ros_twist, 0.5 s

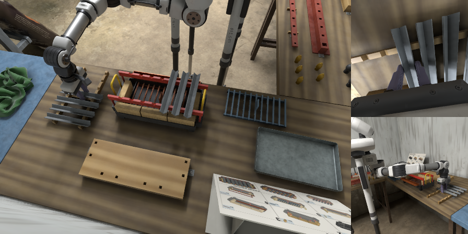R 710 -333 30, 0 0 -100, 98 19 0, 29. Base. Camera 1013 267 770, -42 -22 -88, -41 91 -3

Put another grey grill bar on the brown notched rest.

twist: {linear: {x: -0.002, y: 0.005, z: 0.032}, angular: {x: 0.00, y: 0.00, z: 0.02}}
gripper: {position: 0.033}
cmd_vel: {linear: {x: 0.000, y: 0.000}, angular: {z: 0.000}}
